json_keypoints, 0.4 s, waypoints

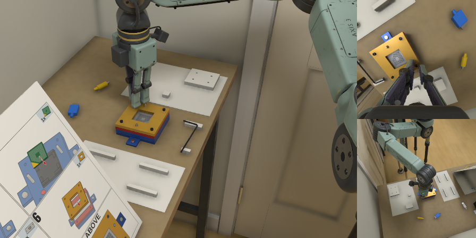R 648 -254 47, 0 0 -100, 74 -67 0, 13. Base. Camera 494 461 594, 6 -76 -64, -99 -10 3
{"arm": {"points": [647.7, -254.3, 167.1, 635.9, -243.4, 47.0, 660.1, -265.2, 47.1]}, "base": [0.0, 0.0, 0.000]}

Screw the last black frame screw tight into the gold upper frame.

{"arm": {"points": [650.2, -255.5, 173.1, 634.8, -250.2, 53.0, 666.1, -260.7, 53.1]}, "base": [0.0, -0.1, 0.000]}
